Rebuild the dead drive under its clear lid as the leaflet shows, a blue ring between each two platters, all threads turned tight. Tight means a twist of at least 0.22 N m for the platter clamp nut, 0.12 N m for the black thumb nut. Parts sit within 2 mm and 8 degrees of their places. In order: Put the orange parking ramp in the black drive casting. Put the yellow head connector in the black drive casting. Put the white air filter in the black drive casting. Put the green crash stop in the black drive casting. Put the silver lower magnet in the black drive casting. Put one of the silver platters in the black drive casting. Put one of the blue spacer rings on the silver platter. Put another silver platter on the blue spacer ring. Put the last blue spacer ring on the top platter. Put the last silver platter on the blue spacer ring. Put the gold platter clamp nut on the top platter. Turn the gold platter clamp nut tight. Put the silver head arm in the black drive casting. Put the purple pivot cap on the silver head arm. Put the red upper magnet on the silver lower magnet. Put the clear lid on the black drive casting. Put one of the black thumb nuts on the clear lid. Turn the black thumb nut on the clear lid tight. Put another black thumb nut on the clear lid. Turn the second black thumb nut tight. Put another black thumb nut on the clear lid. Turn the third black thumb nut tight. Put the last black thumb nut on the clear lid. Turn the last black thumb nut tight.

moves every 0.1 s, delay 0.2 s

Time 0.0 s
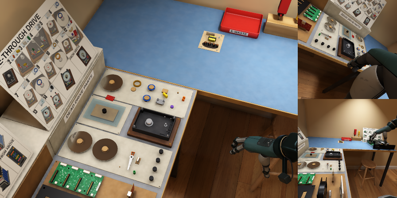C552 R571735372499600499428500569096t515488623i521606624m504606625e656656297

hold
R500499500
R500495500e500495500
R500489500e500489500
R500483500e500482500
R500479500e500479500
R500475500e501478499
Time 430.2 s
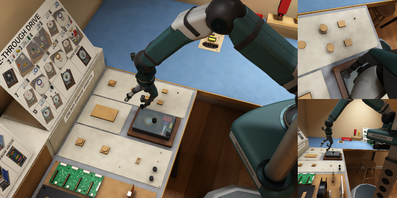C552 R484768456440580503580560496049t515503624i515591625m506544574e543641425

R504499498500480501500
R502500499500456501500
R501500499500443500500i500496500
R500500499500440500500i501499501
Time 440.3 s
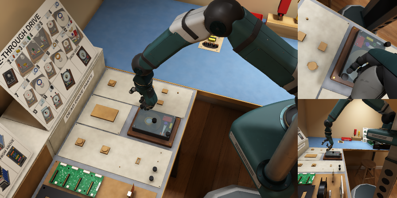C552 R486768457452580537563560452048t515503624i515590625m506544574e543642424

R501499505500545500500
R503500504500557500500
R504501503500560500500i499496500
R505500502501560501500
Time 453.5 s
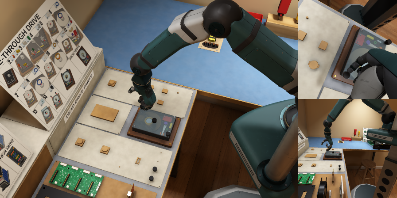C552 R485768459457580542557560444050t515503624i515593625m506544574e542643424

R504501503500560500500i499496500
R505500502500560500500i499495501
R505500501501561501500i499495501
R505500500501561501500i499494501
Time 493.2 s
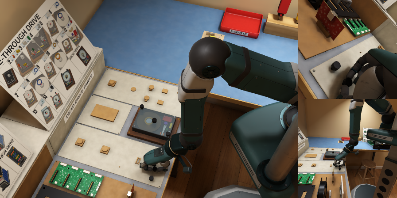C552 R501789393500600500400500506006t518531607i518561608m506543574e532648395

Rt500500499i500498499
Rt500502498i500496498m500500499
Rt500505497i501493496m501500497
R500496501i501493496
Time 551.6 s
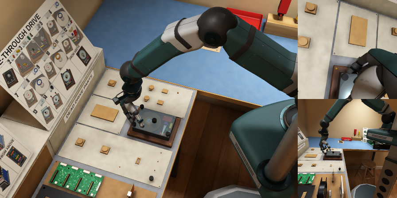C552 R484768432545580460440560553049t515503625i515590625m506544574e538646418

R501500501500440500500
R500499501500440500500
R500499502500441500500
R499500502500441500500
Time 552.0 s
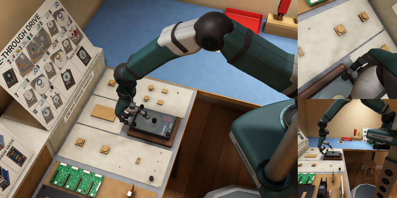C552 R485768434560580507421560490049t515503625i515590626m506544574e536647416

R499500501500441500500
R499500501500441500500
R499499501500440500500
R499500501500440500500
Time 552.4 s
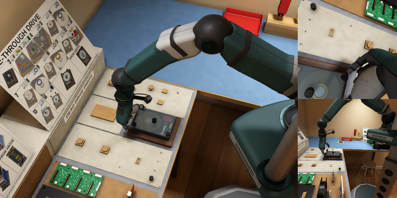C552 R483768436534580549454560435049t515503625i515590626m506544574e536646413

R499500500500441500500
R499500500500441500500
R499500500500441499500
R499500499500440499500
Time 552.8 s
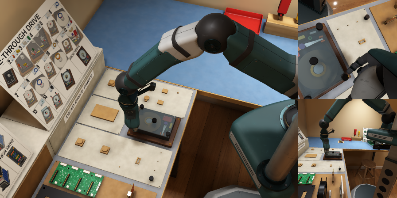C552 R481768437486580559518560422049t515503625i515590626m506544574e537643411

R498499499500444500500
R499500499500464500500
R500500500500485500500
hold
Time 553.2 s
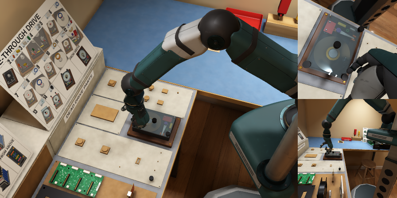C552 R479768436448580531568560459049t515503625i515590626m506544574e539641412

hold
R500492499500502500500t500502499i500497496
R500485499500505501500t502508493i501489483
R501489499501517505500t501512484i501489483
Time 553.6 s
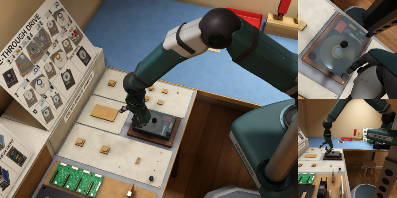C552 R479768436447580528571560463049t515503625i515590625m506544574e539640412

R502499498501529508500t500510484i501491488
R501505497500537511500t500509488i501491496
R500506497499541512500t501510495i501490499
R500505498497542513500t501507498i501495499
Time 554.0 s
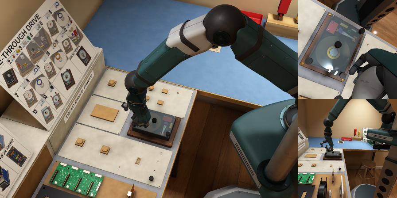C552 R479765435451575544553566446029t516516609i516576608m506544574e540637410

R500505498495542513500t500503500i500496500
R499505498493542514500i500498500
R500505498492542514500
R500504499490542515500t501503500
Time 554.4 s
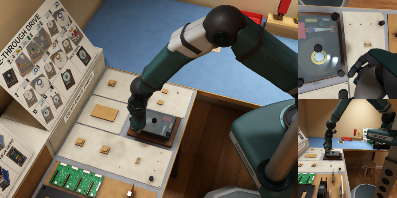C552 R480767436471571564500567426017t517524606i517568608m506544574e540637410

R500504500488542515500t500501499i500498499
R500503501487542516500t501506498i501493498m500500498
R500503501485541517500t500502499i500498499m499500500
R500503501485539517500t501506498i501495498m500500498
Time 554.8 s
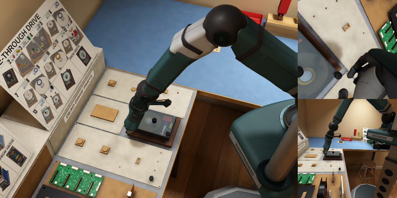C552 R481769436494577563444550434015t517525606i517566607m506544574e541637411

R501505501485534515500t500499501i499504501m500500502
R501510501490523510500t500499501
R501516501494512506500m500500502
R500518500
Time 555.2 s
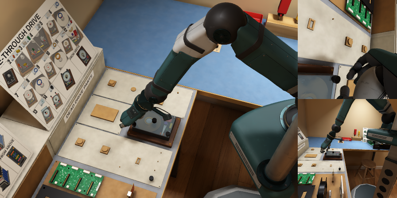C552 R481771436505589546409523466010t517529605i518564606m506543573e541638413

R500516500
R500510500500500500500
hold
hold
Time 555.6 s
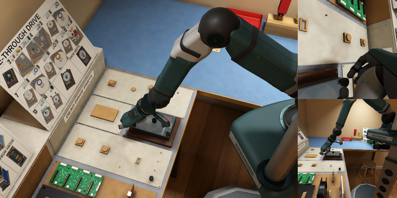C552 R481778436505590543406519471012t517528606i517567607m506544574e538643414

hold
Rt500505500i500496500
hold
Ri500495500
Ri500495500
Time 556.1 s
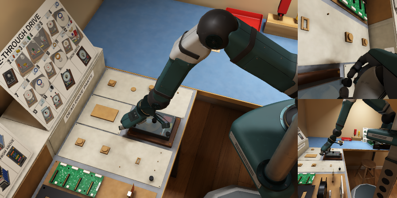C552 R481778436505590543406519471010t517530606i518565607m506544574e538643414

Rt500497500i500495500
Ri500499500
Rt501506497i501494497m500500498
Rt502514493i503488492m500500497
Rt503519490i504483488m500500497
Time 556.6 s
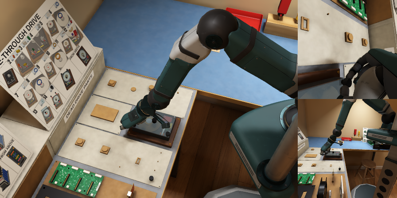C552 R481778436505590543406519471008t517530606i518561608m506544574e538643414

Ri503484490m500500497
R500499500496506499500t502518491i503483490m500500497
R500499500488518498500t501517491m500500497
R500499501483527497500i504482490m500500497
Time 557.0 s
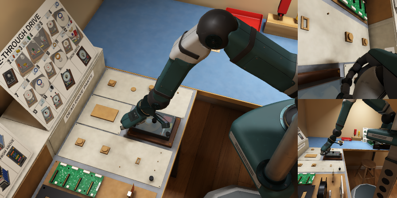C552 R481778436506590542406519472002t519534605i519559606m506544570e538643414

R500500501482531498500t502517490m500500497
R501499501483532500500t503516491i503485491m500500497
R501499501484533502500i503486492m500500497
R501500502485532503500t505518489i503484491m500500497
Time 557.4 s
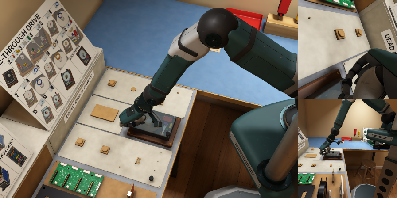C552 R482779435519597516402519504002t515534606i519558606m506544567e538643416

R502500502486532505500m500501498
R502500501487531506500
R502500501488529507500m500501499
R502500501489527508500
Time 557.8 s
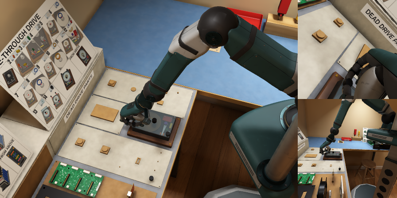C552 R482779434514598487412518543002t514534606i519558606m506544563e539643418

R502500501489525508500
R502500501490523508500
R502500501491520509500
R502500501493517508500t508517489
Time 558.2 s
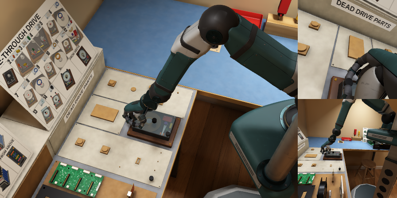C552 R482779433495595470431519570002t513535606i519558607m506545563e539643419

R502501501494513506500
R502500501496508504500
R502500501
R501500500500501501500
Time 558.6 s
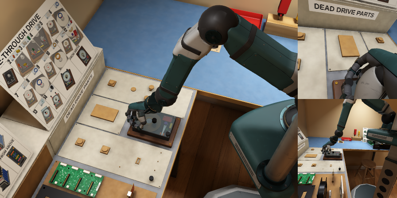C552 R481779433478591464446519582002t515535606i520558607m506545563e539644419

hold
hold
Rt507518489
Rt504510495i501491495
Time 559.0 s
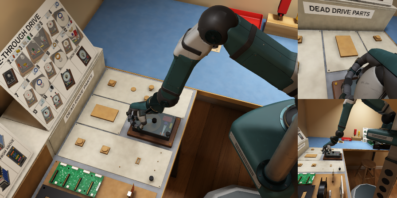C552 R481779433476590464447519583002t515534606i519558607m506545563e539644419

Rt499500500i500499500
Rt500498500i500502500
Rt500496501i500504500
Rt501493499i499507499m500499503
Rt502493500i499507500m500499507
Rt501497499i498504500m500498507
Rt502500500m500499507
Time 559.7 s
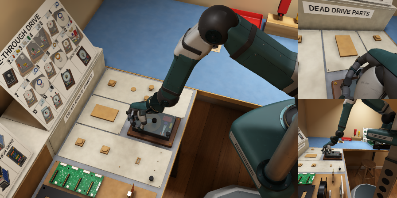C552 R481779433476590464447519583011t515528606i519564607m506544564e539644419

R499500500503493497500t501501500m500500505
R499499500509481491500
R499499501513471487500m500501502
R499499500514467486500
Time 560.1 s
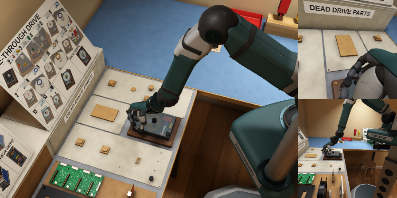C552 R482779433481592465442518579013t517527606i517567607m506543573e539644419

R499499500514467488500
R498499500514466491500
R499499500515466493500
R499499499515466494500
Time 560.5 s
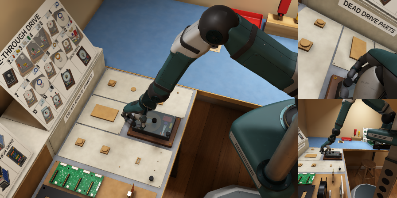C552 R482779434511598483415518550013t517527606i517567607m506544574e539643418

R499499498516466496500
R499500498518466499500
R500500499519466501500
R501500499520466501500
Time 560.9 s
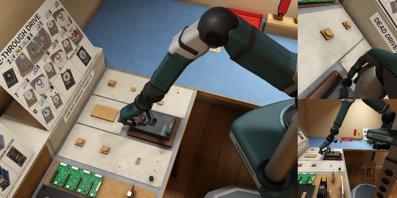C552 R482778435519597513402518508013t517527606i517567607m506544574e538643416

R500499499516473501500
R500500499509486501500
hold
hold
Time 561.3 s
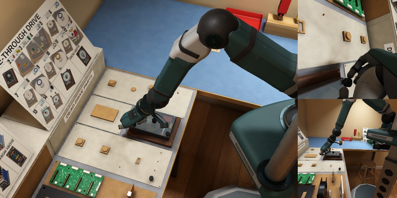C552 R481778436506590542406519472013t517527606i517567607m506544574e538643414

hold
Rt500505500i500496500
hold
Ri500496500
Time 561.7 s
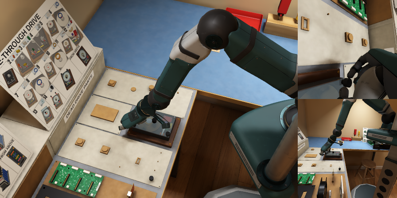C552 R481778436505590543406519471012t517528606i517566607m506544574e538643414

Ri500496500
Rt500497500i500496500
Ri500495500
Rt500499500i500500501
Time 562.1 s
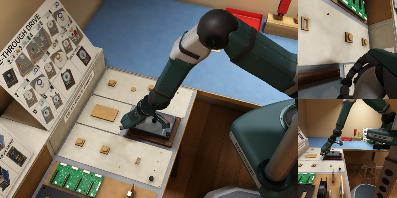C552 R481778436505590543406519471007t517530606i518561608m506544574e538643414

Rt501508497i501494497m500500499
Rt502516493i503488492m500500497
Rt502517492i503485490
R501500500496506499500m500500497
R501500500488518497500t501516492i501485491m500500497
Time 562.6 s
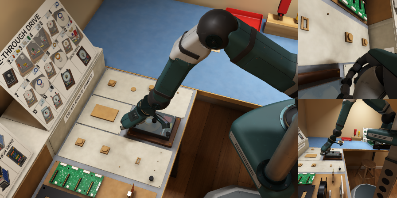C552 R481778436505590543406519472003t518533605i520559607m507544572e538643414

R500500500487520497500t502516491i501484491m500500497
R500499500492512498500t503518490i502482490m500500497
R500499500t503518489m500500497
hold
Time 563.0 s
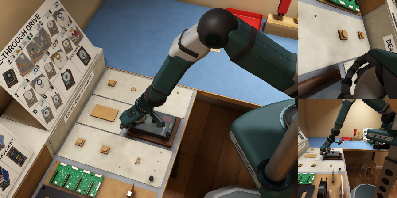C552 R482779435515595528402519489002t517534606i519558606m507544568e538643415

Rm500500497
R500499501498504500500
R500499501495509500500
R500499501493512500500i504483490m500501498
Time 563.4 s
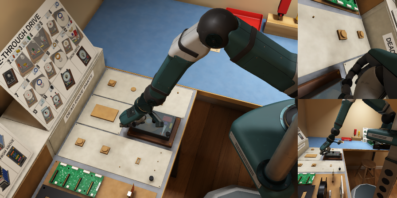C552 R482779435516595527402519491002t516534606i518558607m507544565e538643415

R501500501493513500500
R501500501494512500500t505519488
R501500502494512500500
R501499502494512500500
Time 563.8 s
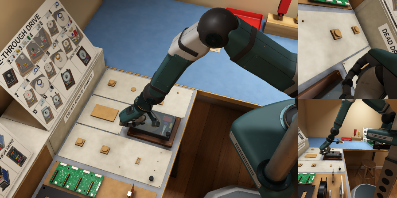C552 R482779435519597515402519506002t514534606i519558607m507545563e538643416

R501499502495511500500
R501500502495511501500
R501500502495512501500
R501500502495512501500t508519487i503484491
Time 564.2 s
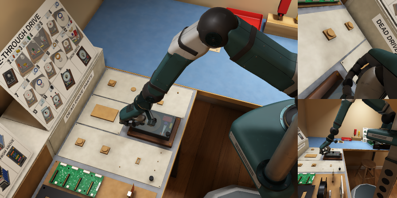C552 R482779434520598504404519520002t513534606i519558607m507545563e538643416

R501500502495512501500
R501500501495512501500
R501500501495512502500
R501500501495511502500
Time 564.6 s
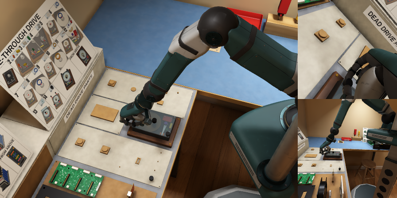C552 R482779434518598494408519534002t514534606i520558607m507545563e539643417

R501500501495511502500
R501500502495512502500
R501500502495512502500
R501500502495511502500
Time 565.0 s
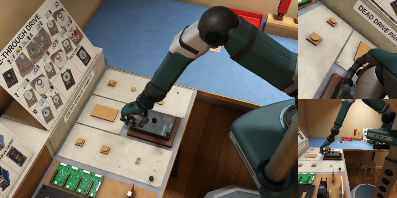C552 R482779434513598485414518547002t516534606i520558607m507545563e539643418

R501500501495511502500
R501500501495512503500
R501500501495512503500
R501500501495511503500
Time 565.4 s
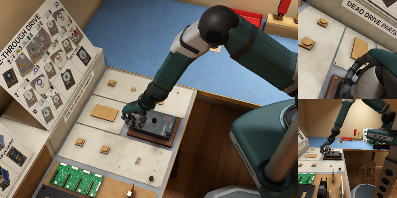C552 R482779434506597477421519559002t515534606i520558607m507545563e539643418

R501500501495511503500t508519487
R501500501495512504500
R501500501495512504500
R501500501495512505500
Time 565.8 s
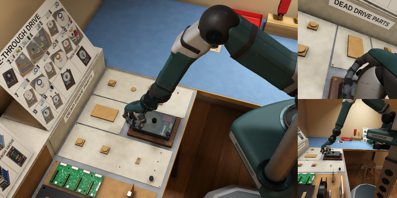C552 R482779433496595470430519569002t515535606i520558607m507545563e539643419

R502500501495512505500
R502500501495512505500
R502500501495512506500
R502500501496509505500
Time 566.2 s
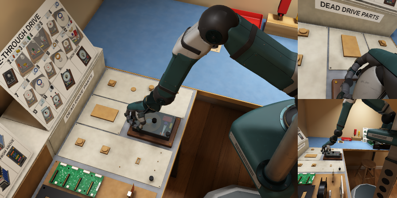C552 R481779433484592466441519578002t519534606i520558607m507545563e539644419

R503500501497505502500
Ri502486492
R504499501499501500500
Rt498517489i502485490
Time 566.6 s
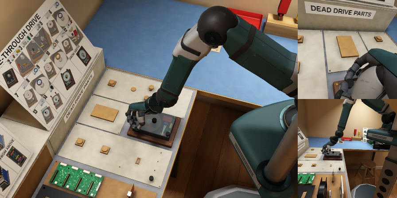C552 R480779433476590464446519582000t522535606i520556607m507545563e539644419

hold
Rt499510495i502492495
Rt500501500i499500500
Rt501498500i499502500
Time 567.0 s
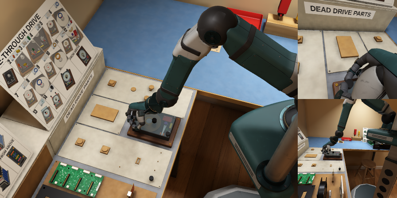C552 R481779433476590464446518582001t522534606i520555607m507545563e539644419

Rt500497500i498504499
R501500498t497494499i499509500m500499503
Rt495494499i498510500m500499507
R499500497t494494499i498507500m500498507
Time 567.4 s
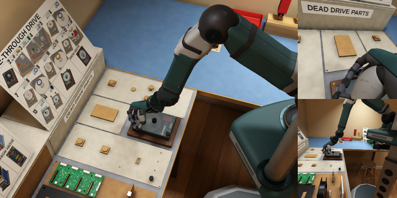C552 R482779434476590464447519583009t523529608i519561607m507545563e539644420

Rt496500499i499502500m500499507
R499500498503493497500t498502499m500500505
R499499500509481491500
R498499500513471487500
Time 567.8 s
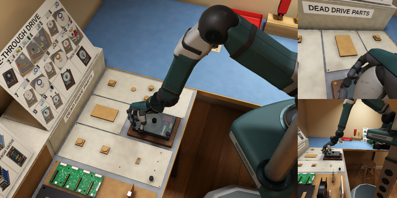C552 R482779433479591464445519581014t518526606i517567607m507543572e539644419

R498499500514467486500m500500501
R499499501514466488500
R499499501515466491500
R499499500515466493500
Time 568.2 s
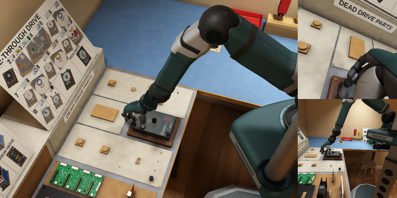C552 R482779434508598480418518554013t518527606i517567607m507543574e539643418

R499499499515466494500
R500500498516466496500
R500500498518466499500
R500499499519466501500
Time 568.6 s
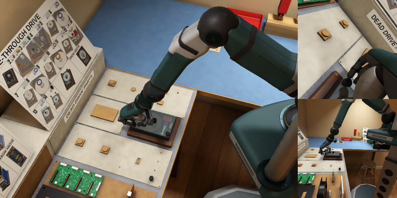C552 R482779435520598509403518513013t518527606i517567607m507543574e538643416

R500499499520466501500
R500500499516474501500
R500500499509487501500
R500500500
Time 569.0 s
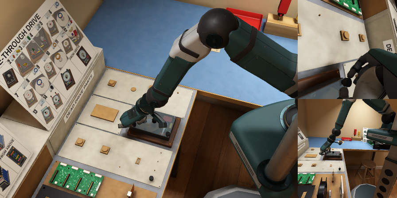C552 R482778436507591541405519474013t518527606i517567607m507543574e538643414

hold
hold
Rt500505500i501496500
R500500500500500500500
Ri500495500
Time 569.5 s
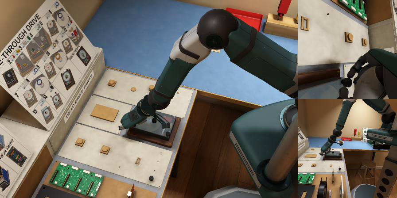C552 R481778436505590543406519471013t518527606i517567607m507543574e538643414

Ri500496500
Rt499498500i500496500
Rt500496500i501495500
Rt500502499i500497499
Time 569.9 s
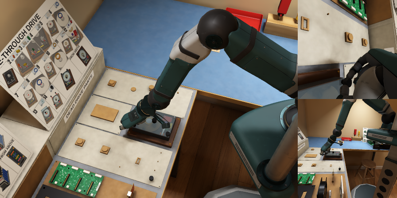C552 R481778436505590543406519471006t517531606i518561608m507543574e538643414

Rt501510496i502492495m500500498
Rt502517492i503486491m500500497
Rt502516492i503486491m500500497
R501499500496505499500t501512495i502488494m500500497
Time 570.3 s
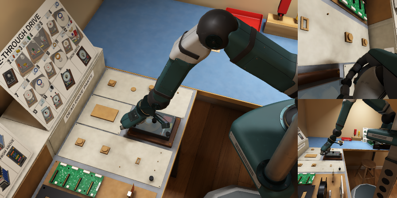C552 R481778436505590543406519472003t518533605i519559607m507543572e538643414

R501499500490514498500t501510496i502489495m500500497
R500500500487521497500t501512494i503487493m500500497
R500500501487522498500t502514493i503485492m500500497
R501500501489519499500t502511494i502489494m500500497
